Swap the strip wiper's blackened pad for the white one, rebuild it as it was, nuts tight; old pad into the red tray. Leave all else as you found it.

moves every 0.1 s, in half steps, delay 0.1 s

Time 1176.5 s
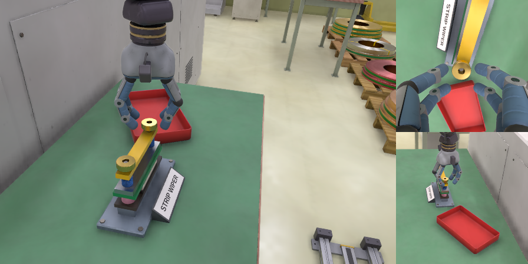C533 R484576380500600500401500510041t519472647i518528646m482527646r482473646e538458326

R517500494498618500500
R515500490500618498500
R513500488500618498500
R508500485498618500500
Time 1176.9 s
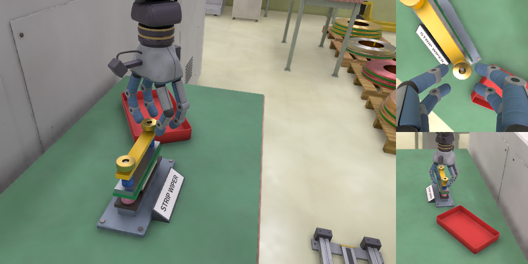C533 R487576379500600500440500580041t519472647i518528646m482528646r482472646e539456324

R506500485498594500500
R503500492500550500500
hold
R500500500500502500500
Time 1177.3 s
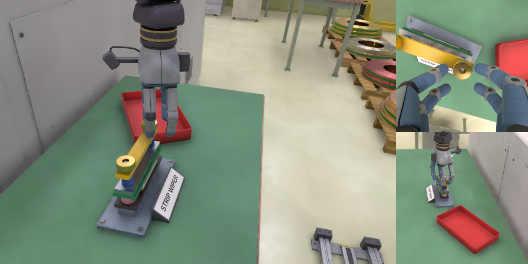C533 R488576377500600500479500598041t519472647i518528646m482528646r482472646e540455323

hold
hold
Rt500504500i500497500m500497500r500503500
Rt500507500i500493500m500493500r500505500
Rt500505500i500490500m500495500
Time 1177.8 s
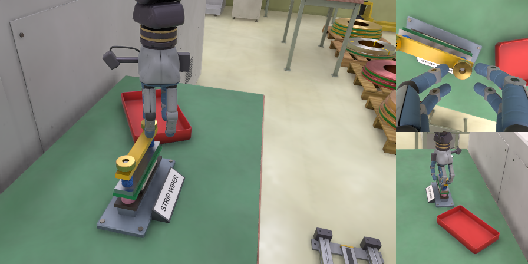C533 R488576377500600500479500598035t519475647i518526646m482526646r482474646e540455323

Rt500505500i500495500m500495500r500505500
Rt500505500i500501500m500495500r500505500
Ri500501500
Rt500503499i500493498m500496499r500504499
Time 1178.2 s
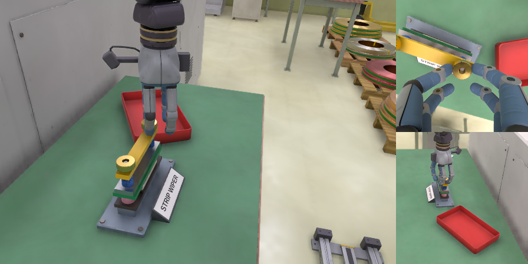C533 R488576377500600500479500598027t519480647i518524647m482519646r482480646e540455323

Rt500506497i500486496m500492497r500509497
Rt500510495i500481493m500486494r500514494
Ri500482494m500488495
R500500502500494500500t500512496i500482494m500491497r500509497
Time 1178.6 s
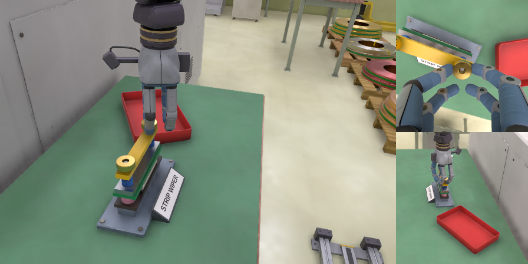C533 R488576377500600500479500598024t519481646i518521646m482508642r482492642e540455323

R500500502500484500500r500503499
R498500504500468500500m500498500r500502500
R497500506500450500500
R495500511500428500500
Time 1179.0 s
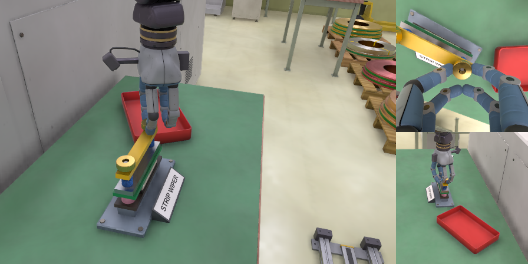C533 R487576377500600500460500591024t519481646i518521646m482507642r482493642e540456324

R493498513500408500500t499510497i500484495m500499500r500501500
R491500513502396500500t499509497i500486495m500501500r500499500
R487500510502392502500t499508497i500487496m500502501r500498501
R485500506502392502500t499507498i500488497m500503501r500497501
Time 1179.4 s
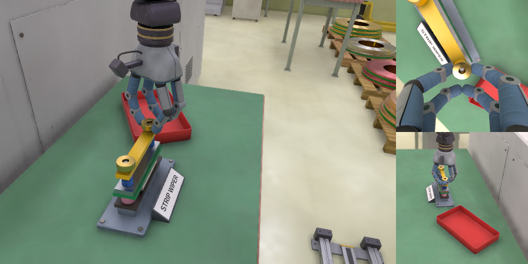C533 R485576379500600500411500546024t520481646i518520646m482508642r482492642e538457325

R485500506500392500500i501489497m500503501r500497501
R482500500500392500500i501489497
R484500500502392500500i501490497
R484498500502392502500i501491497
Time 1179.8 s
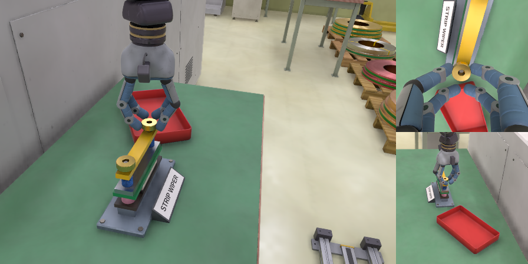C533 R482576380500600500404500473024t520480647i518520647m482510643r482490643e537458326

R485500494502392500500t499507498i501492498m500502501r500498501
R485500492502392500500i501491498m500501501r500499501
R488500485500392500500i501491498m500502501r500498501
R490500485500392502500i501491497r500499500
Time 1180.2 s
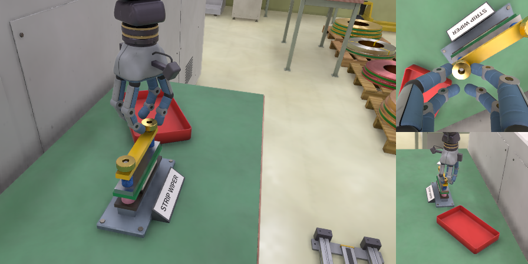C533 R480576378501600500441501420025t519480647i518520647m482511644r482488644e535458325

R492500485500392502500i501492497m500500499
R498500484502392500500t499507498i501493498m500501500
R500500484502392500500i501492497
R502498484500402500500t499509497i501491497m500499500r500501500
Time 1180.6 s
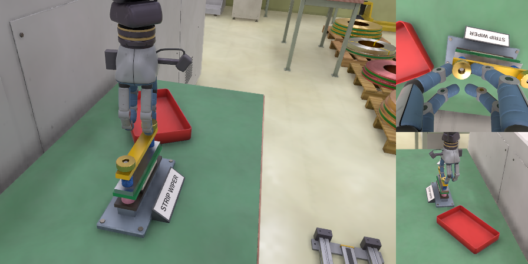C533 R479576375500600501521501402025t519479647i518520647m482512644r482488644e535457323

R505500487500420500500t499508497i501490497
R503500492500448500500i501489497r500502500
R502500496500474500500i501489497
Rt500508497i501490497
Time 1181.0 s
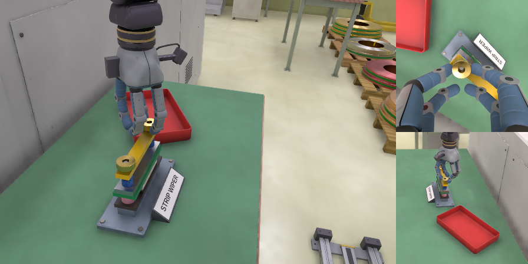C533 R479576373500600500558500418024t518480647i518520647m482511644r482489644e536457322

Ri501490497
Ri501491497r500499500
R500500500500504500500t500504499i501495499
R500500500500510500500t499500500i500499500r500499500
R500500502500520500500t500499500i500501500m500501500
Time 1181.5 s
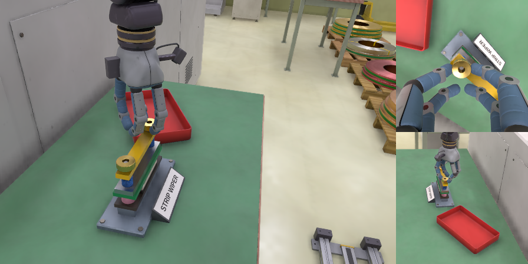C533 R479576373500600500557500418025t519479647i518520647m482511644r482489644e536457322

R498500504500534500500
R497500508500560500500t500500499i500501500m500502500r500499500
R496500515498588500500t500499500i500502500m500502500r500498500
R498500516498608500500t500496500i500505500m500506501r500494501
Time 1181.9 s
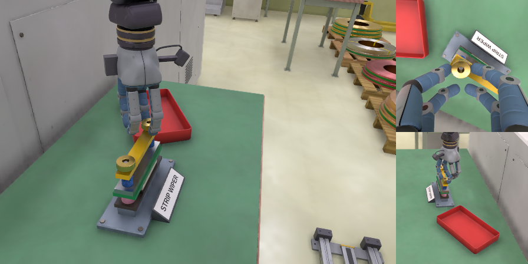C533 R479576374500600500536500407028t519477647i518521647m482512644r482488644e536457323

R502500518498614500500t500493500i500507500m500512502r500487502
R506500515500616500500t500495500i500505500m500513502r500487502
R508502517500616498500t500498500m500510502r500489502
R510500513500616498500m500506501
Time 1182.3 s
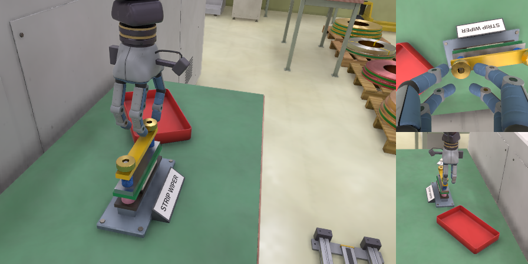C533 R479576378500600500451500413040t518471647i518527647m482523646r482477646e535458325

R514500513498616500500
R515498508500616500500
R517502506500616500500m500501500r500499500
R516500500500616500500
